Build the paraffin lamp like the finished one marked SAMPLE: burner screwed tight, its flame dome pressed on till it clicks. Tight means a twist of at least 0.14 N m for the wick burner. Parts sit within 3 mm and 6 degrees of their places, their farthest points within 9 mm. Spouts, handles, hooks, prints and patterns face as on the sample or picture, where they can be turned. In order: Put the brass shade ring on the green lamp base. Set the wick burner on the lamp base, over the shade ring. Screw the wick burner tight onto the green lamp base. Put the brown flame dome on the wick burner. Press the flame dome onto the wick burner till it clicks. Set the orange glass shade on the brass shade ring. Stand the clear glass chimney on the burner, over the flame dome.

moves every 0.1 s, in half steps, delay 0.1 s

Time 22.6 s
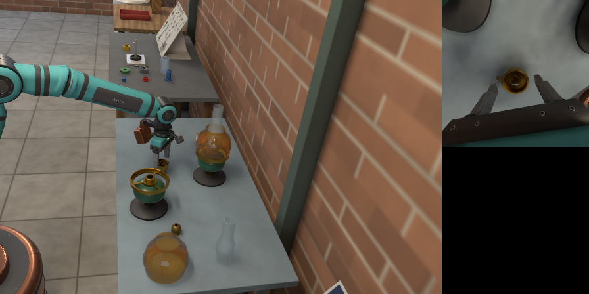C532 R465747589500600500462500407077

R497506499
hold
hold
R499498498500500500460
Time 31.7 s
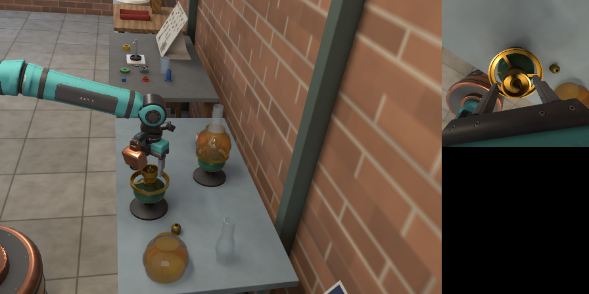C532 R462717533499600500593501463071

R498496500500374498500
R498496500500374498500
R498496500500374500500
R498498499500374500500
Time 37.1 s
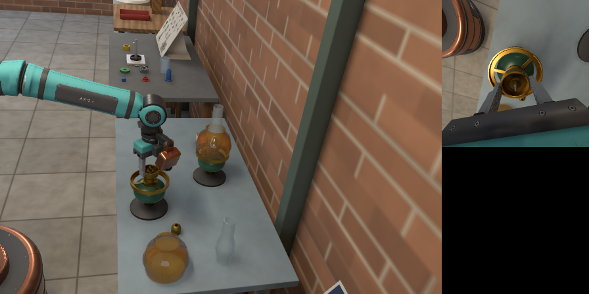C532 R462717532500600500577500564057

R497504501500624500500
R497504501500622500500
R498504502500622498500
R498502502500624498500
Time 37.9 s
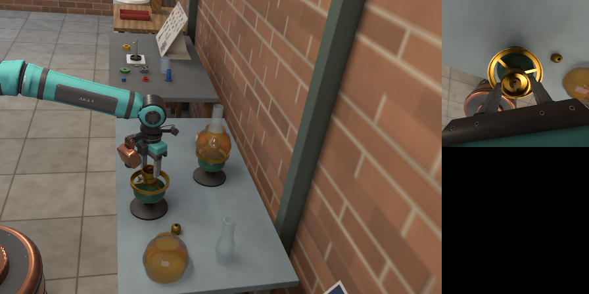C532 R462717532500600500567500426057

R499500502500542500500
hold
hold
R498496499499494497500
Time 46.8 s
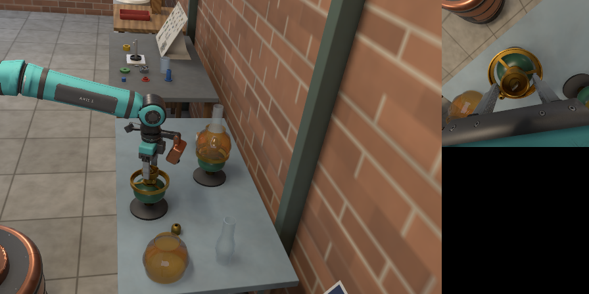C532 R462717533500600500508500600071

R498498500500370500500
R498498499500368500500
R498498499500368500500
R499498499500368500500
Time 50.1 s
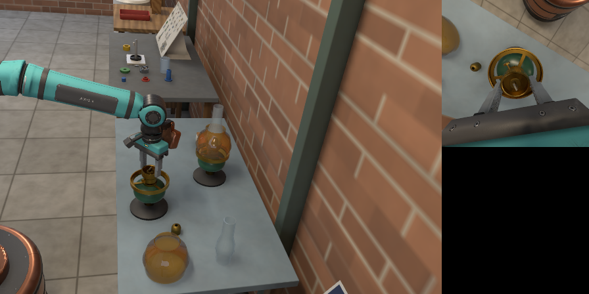C532 R462718533500600500426500567056

R497504500500624500500
R497504501500624500500
R498504499500624500500
R498504500500624500500
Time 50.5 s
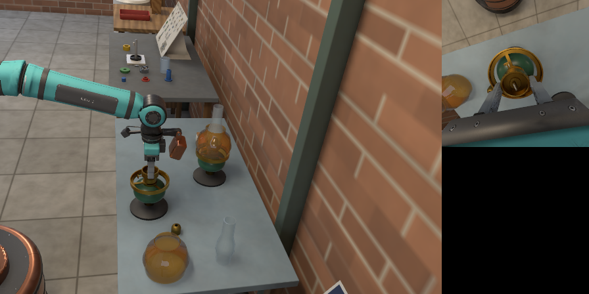C532 R462718532500600500493500600056

R498504500500622500500
R496504501500622500500
R496504502500624500500
R497504503500624500500
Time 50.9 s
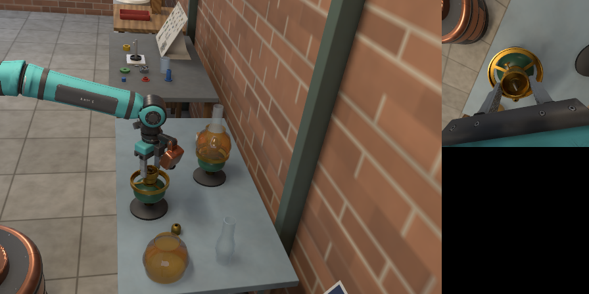C532 R462718532500600500563500577056

R496504502500624500500
R497504501500624500500
R497504501500624500500
R498504502500622500500
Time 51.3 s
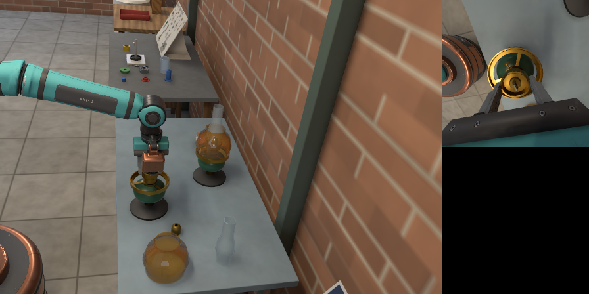C532 R462718532500600500599500512056

R498504502500610500500
R497504503500596500500
R497504503500576500500
R497504502500560500500
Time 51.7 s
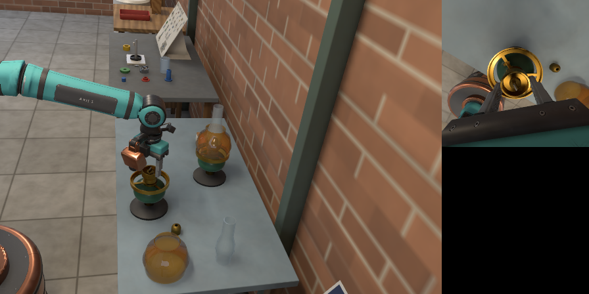C532 R462718532500600500584500446056

R498504501500544500500
R499504501500532500500
R499504501500518500500
hold
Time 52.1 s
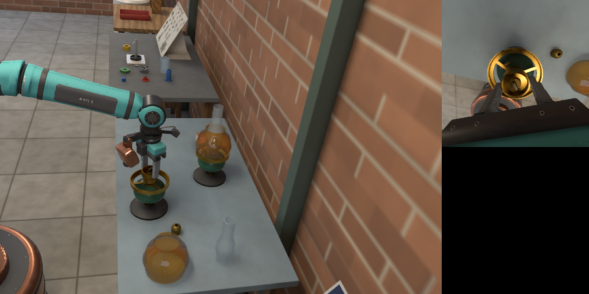C532 R462718532500600500564500423056

R499504502500504500500
hold
hold
R497498500500500500500
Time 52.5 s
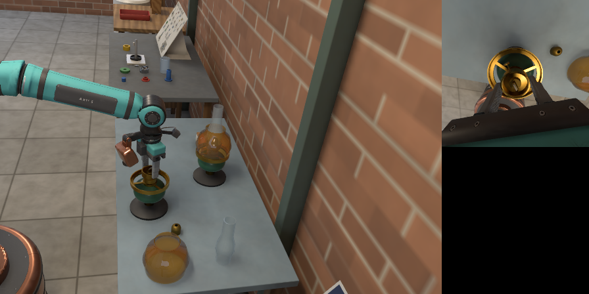C532 R462718532500600500561500421056

hold
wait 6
R497498500500500500516
hold
hold
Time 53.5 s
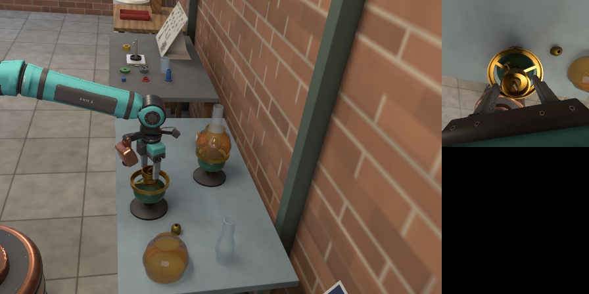C532 R461718532500600500561500421072

R500492500
R500484500
R499470502500502500500
R497456500
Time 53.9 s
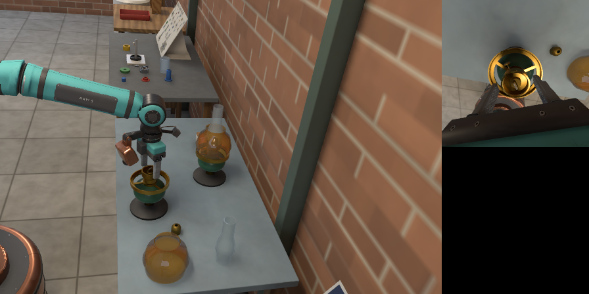C532 R462716532500600500561500421072

R508448496500504500500
R521444488500506500480
R548450476500510500500
R573456461500512500500
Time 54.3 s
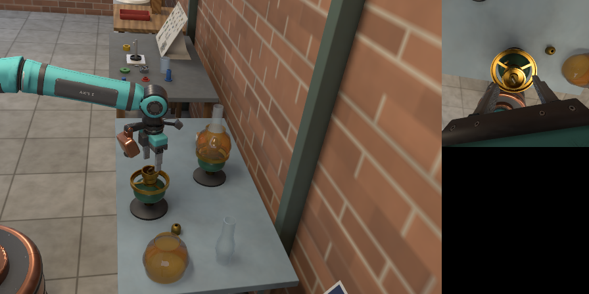C532 R464708531500600500558500419058

R593474448500512500500
R601498440500512500500
R595526438500512500500
R586552438499512497500
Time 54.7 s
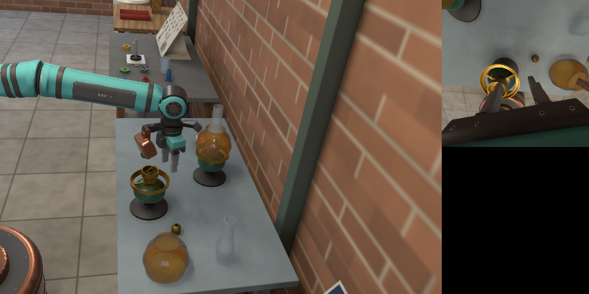C532 R480704522499600500552501415052

R566574439499512497500
R546592443498512499500
R523604449500512500500
R505612455500512500500
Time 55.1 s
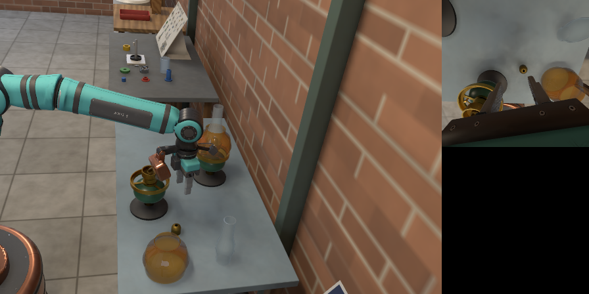C532 R492718512500600500545500411052

R487608462499512497500
R477600469498512499500
R476578480498512499500
R481556489500512500500
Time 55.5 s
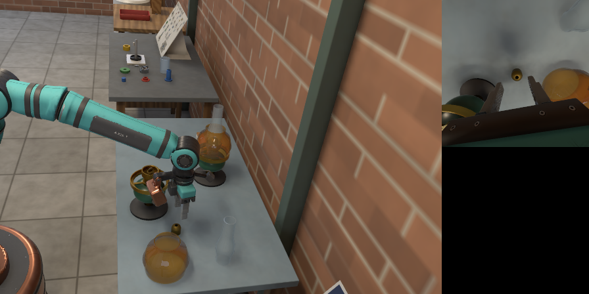C532 R490738505500600500539500408052

R489530495
hold
R496500499500502500500
hold
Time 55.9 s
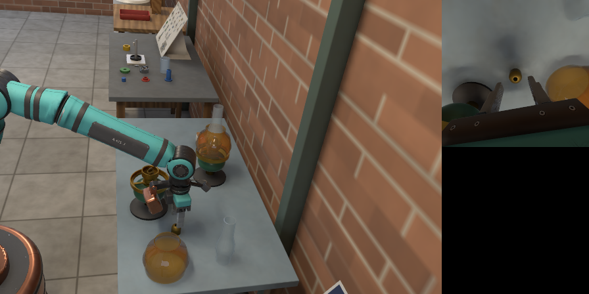C532 R489744504500600500535500406052

R497498501
hold
hold
hold
R499496502
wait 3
R497506501
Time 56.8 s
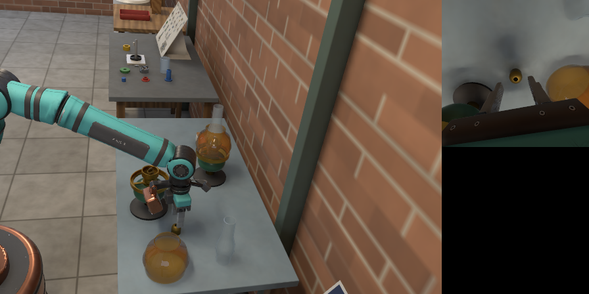C532 R489744504500600500534500406052

R496516501
R496530501
R496540499
R496538499
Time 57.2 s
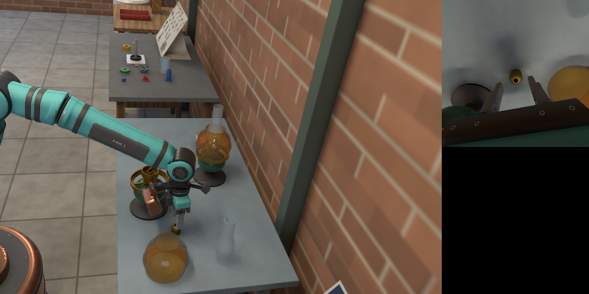C532 R488747504500600500534500406052

R498530499
R497516501
R497508501
hold
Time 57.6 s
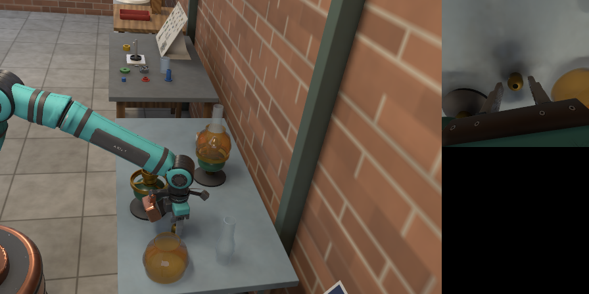C532 R488753504500600500534500406052

hold
R500498500500500500460
R500498500500500500460
R500498500500500500460
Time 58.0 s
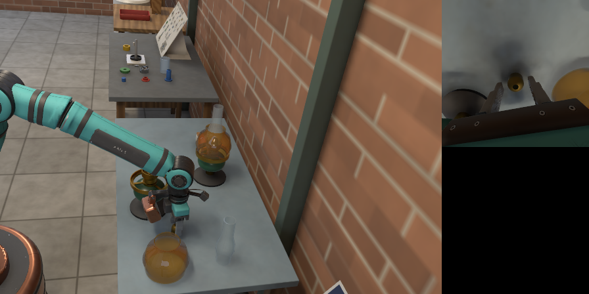C532 R488753504500600500534500406049

R497496501500500500468
hold
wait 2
R500486500
R500470500498498499500
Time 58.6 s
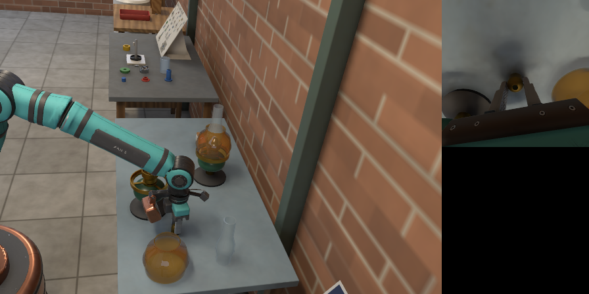C532 R488753504500600500534500406032

R499446502498486499500
R498424506500472500500
R498406510500462500500
R498394514500458500500
